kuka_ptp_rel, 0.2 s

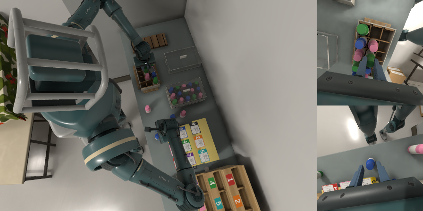R joints 62 57 -102 128 70 -74 85, 236 -191 888, -24 5 -97, 20 98 0, 37. L joints 79 48 -113 119 -113 67 -25, 347 187 896, 1 0 -100, -98 21 -1, 20. Torso joints 502. Base. Camera 171 -325 1973, 12 25 -96, 89 -46 0

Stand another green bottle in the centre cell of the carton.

R: PTP_REL {A1 -0.84, A2 -0.45, A3 -0.36, A4 -1.04, A5 -0.83, A6 0.73, A7 -0.26}
L: PTP_REL {A1 -1.37, A2 -0.59, A3 -0.35, A4 -1.28, A5 -1.17, A6 -0.99, A7 0.29}
L: GRIP(0.0)
